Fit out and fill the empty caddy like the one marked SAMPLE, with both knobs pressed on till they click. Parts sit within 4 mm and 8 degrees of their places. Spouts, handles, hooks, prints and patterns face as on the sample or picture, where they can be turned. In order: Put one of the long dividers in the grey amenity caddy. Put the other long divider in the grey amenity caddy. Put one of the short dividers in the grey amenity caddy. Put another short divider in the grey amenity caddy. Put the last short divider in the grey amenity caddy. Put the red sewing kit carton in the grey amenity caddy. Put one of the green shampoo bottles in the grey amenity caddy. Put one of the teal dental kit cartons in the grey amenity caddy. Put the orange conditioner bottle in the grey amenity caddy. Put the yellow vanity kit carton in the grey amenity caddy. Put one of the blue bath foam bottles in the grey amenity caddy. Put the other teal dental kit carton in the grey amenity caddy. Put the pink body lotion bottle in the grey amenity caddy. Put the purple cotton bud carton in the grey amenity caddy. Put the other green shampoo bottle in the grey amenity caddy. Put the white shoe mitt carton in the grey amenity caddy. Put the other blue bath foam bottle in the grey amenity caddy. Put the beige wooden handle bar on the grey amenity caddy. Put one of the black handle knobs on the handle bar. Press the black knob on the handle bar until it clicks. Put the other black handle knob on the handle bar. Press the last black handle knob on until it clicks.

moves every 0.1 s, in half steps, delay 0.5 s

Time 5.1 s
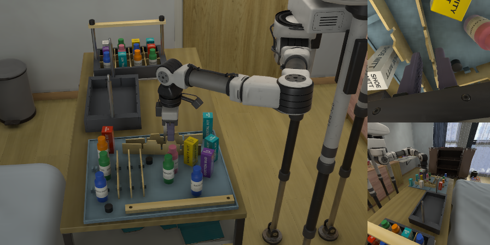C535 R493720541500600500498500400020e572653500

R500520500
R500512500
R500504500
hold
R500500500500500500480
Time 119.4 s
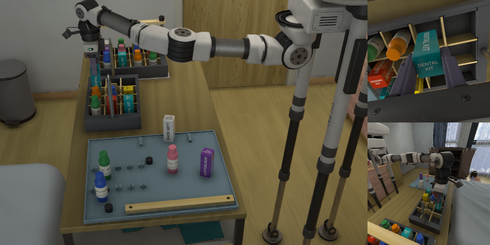C535 R422704618500600500488500599033e501656576

R498516500
R498534500498502500500
R498550500e500518498
R500554500
R500548500
R500540500
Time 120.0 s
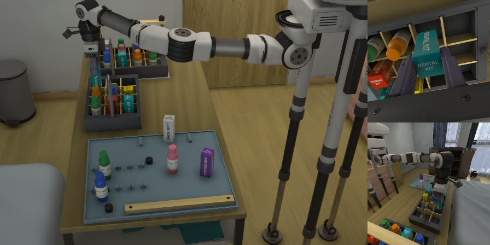C535 R422704618500600500488500599033e501656576

R500528500
R500518500500500500509
R500508500
hold
hold
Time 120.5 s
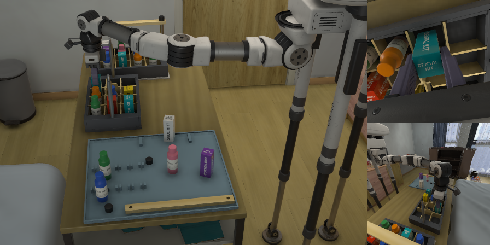C535 R422715618500600499489501599033e500661575

hold
hold
R500478500
R500458500
R506440495
